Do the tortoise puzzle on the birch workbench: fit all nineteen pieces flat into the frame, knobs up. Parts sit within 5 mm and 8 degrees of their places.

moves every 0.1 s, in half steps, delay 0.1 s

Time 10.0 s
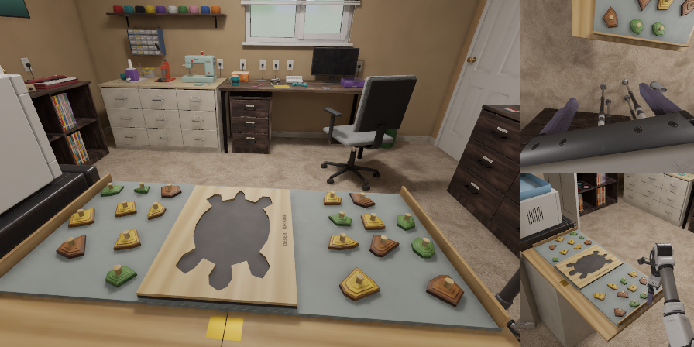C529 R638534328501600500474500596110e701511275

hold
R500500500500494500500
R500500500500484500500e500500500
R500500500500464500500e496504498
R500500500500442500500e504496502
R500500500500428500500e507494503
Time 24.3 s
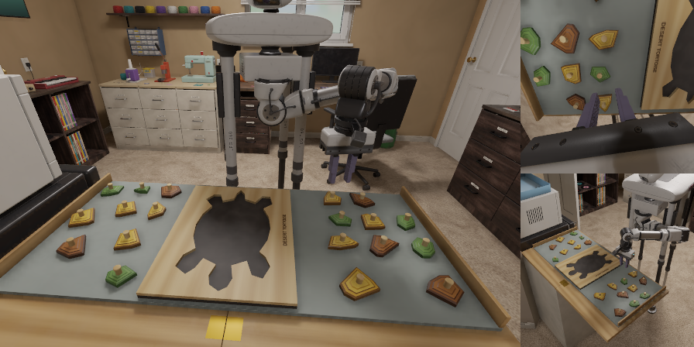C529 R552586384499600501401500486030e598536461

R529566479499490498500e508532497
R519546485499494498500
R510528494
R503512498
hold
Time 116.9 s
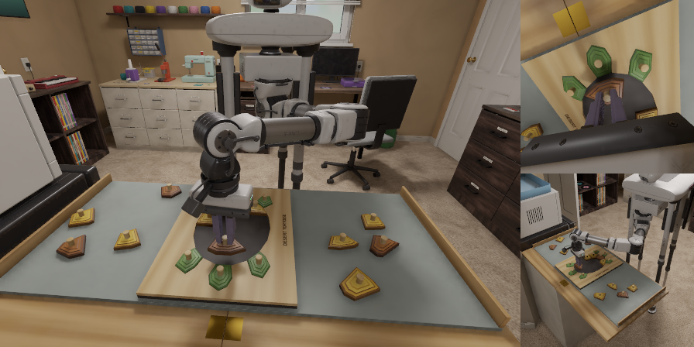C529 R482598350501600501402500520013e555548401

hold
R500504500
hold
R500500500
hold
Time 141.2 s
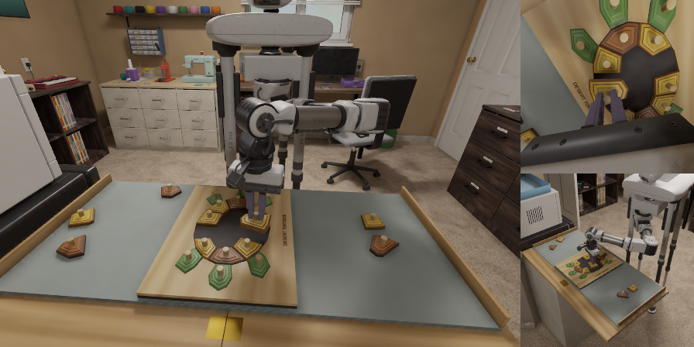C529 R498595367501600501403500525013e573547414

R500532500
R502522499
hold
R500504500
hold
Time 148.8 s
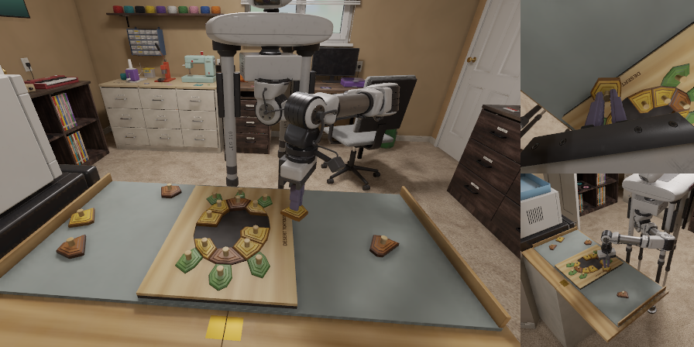C529 R516592375500600501443501418012e584540428

R377500486498552501500
R378500487500550500500
R378500487500550500500
R381500488500548500500
R394500489499544503500
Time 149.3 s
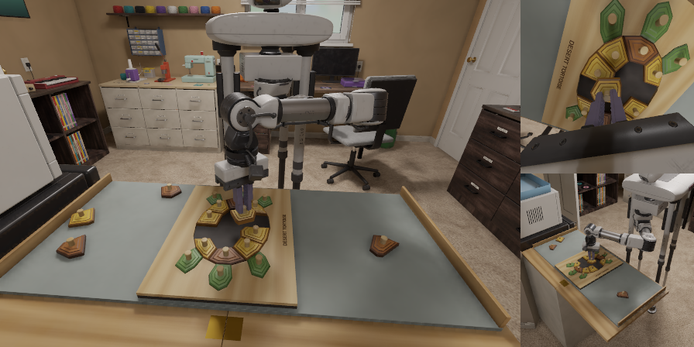C529 R485592371501600501412501452012e563540408

R411500490499536503500
R439506494498526501500
R462512496500516500500
R483524496
R494534499
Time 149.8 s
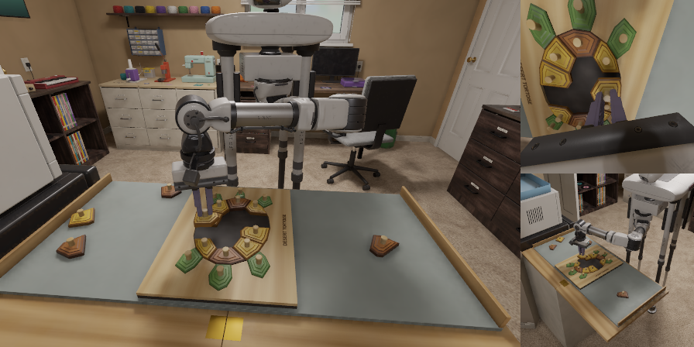C529 R467594369500600501403501475012e551542401

R500532500
R500522500
R502512499
hold
hold
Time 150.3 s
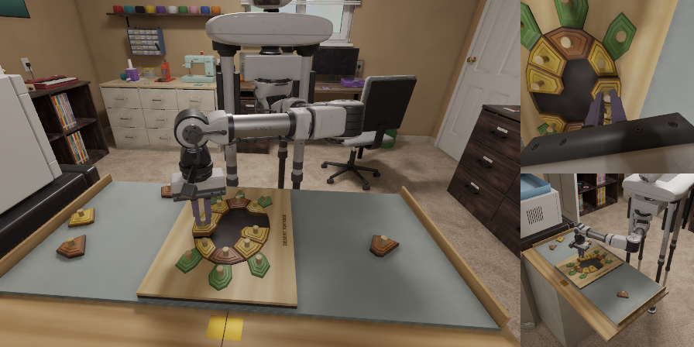C529 R467600369500600501403500475012e552545400

hold
R501498502504500500500
R499498503510500496500
R499498503510498496500
R498498501506498498500
hold
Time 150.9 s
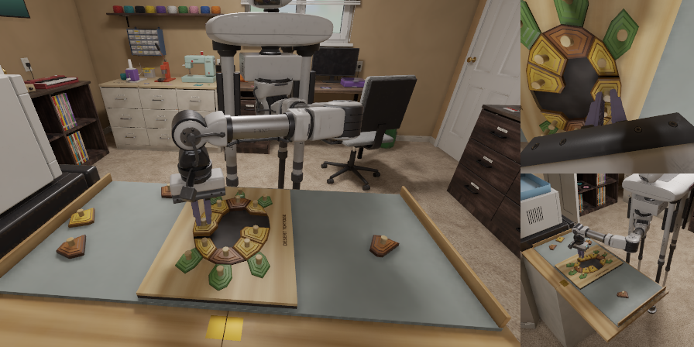C529 R467600370502600506404504474012e550545399

R500500500
hold
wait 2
R500504500
R500508500
R500512500
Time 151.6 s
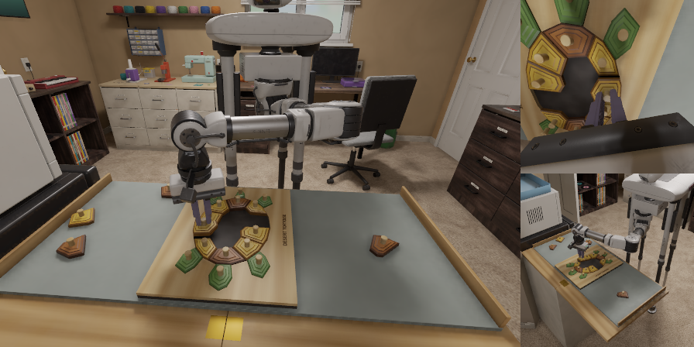C529 R467600370502600507404503474012e550545399

R500512500
R500510500
R500508500
R500508500
R500506500500500500517
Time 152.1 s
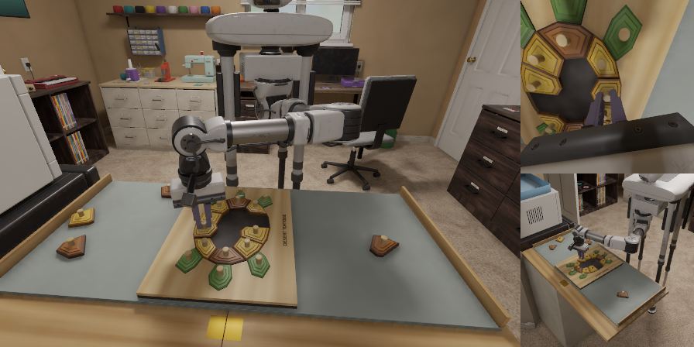C529 R467603370502600507404503474012e550546399

R500504500
hold
hold
hold
hold
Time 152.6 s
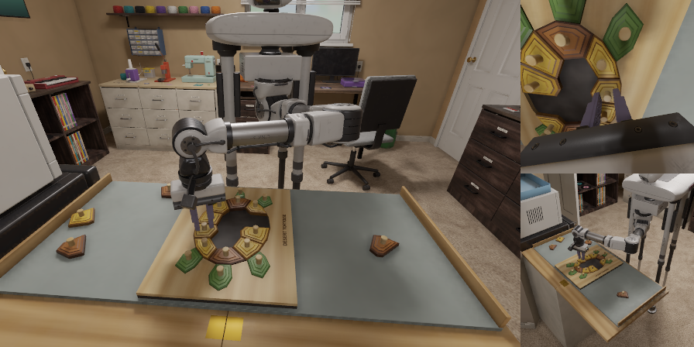C529 R467604370502600507404503474029e550547399

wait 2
R500490500
R500478500
R494462502500496500500
R483454504499488498500
R462462507499470498500
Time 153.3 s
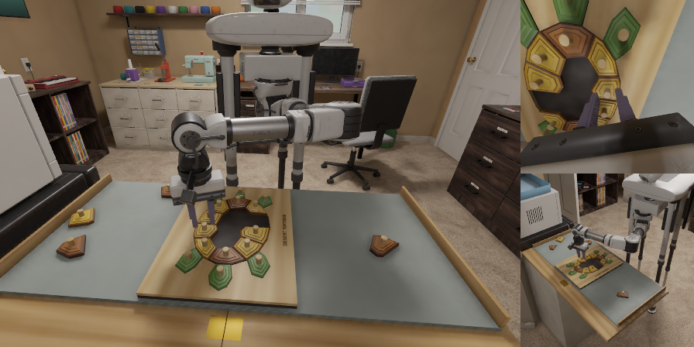C529 R466598370502600507404503472029e549543399

R436480512498450497500
R406494517498428497500
R385498521497410495500
R373498524495400496500
R369500524496396498500
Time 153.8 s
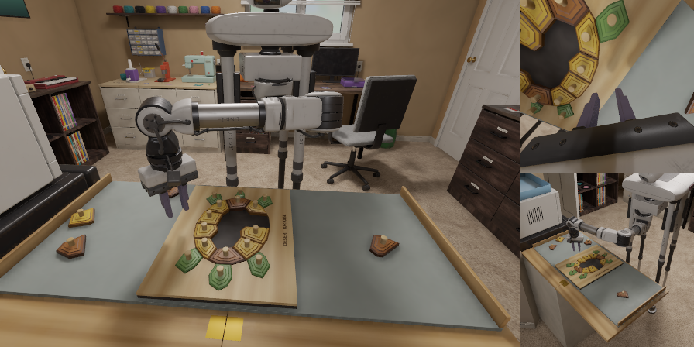C529 R445594374502600505435506424029e528537394

R367500523496394498500
R367500523496394498500
R367500525494394499500
R369500524494396499500
R370500523496398500500
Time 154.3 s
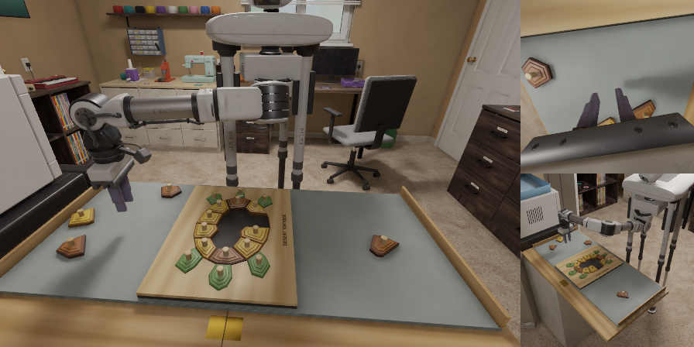C529 R411594380502600503522502403029e496533396

R377502523497402499500
R396510519497416499500
R419516514496434500500
R449518506497456502500
R473514503498476501500
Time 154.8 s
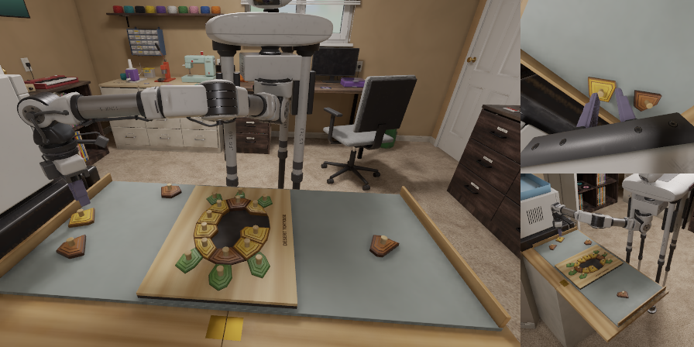C529 R385596385502600500582499442029e471535404

R491508501
R497504502500498500500
hold
hold
R502508499
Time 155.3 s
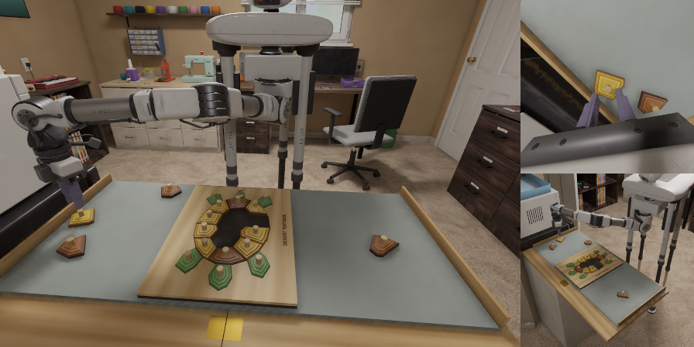C529 R383598385502600500585499448029e470536404

R502518499
R502530499
R502534499
R502530499
R500522500
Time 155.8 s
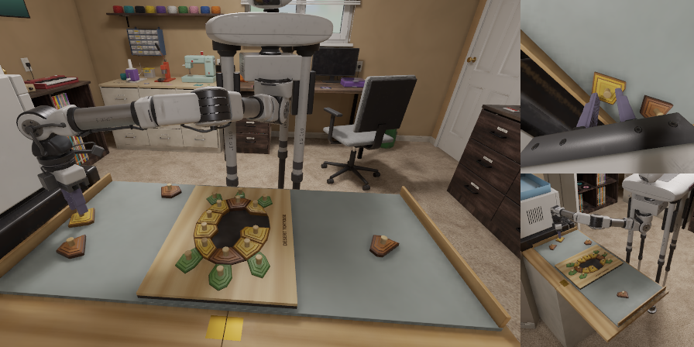C529 R383605385502600500585499448029e471539403

R500512500
hold
hold
R500498500498500501471
hold
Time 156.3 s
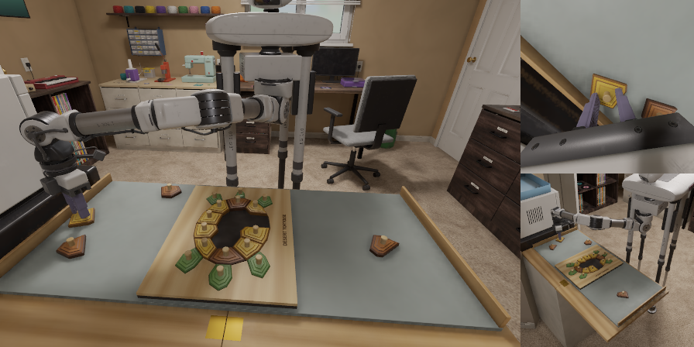C529 R383606385501600500585499448029e471540403

hold
hold
hold
hold
hold
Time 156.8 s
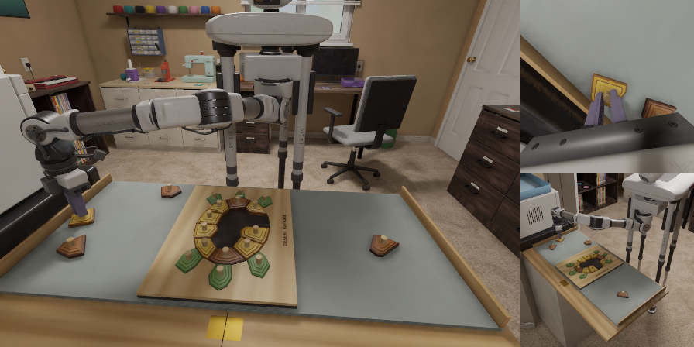C529 R383606385501600500585499448013e471540403

hold
R500490500
R500476500
R506454498500502500500
R516442499502508499500
R539444499502520499500
R563458498500534500500
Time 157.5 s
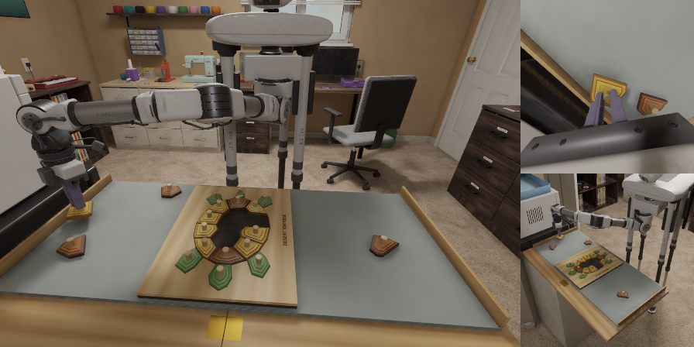C529 R385596385501600500583499445013e475534403

R594478495500550500500
R614492494501560502500
R628500492503566501500
R633500494502570499500
R634502495501570497500
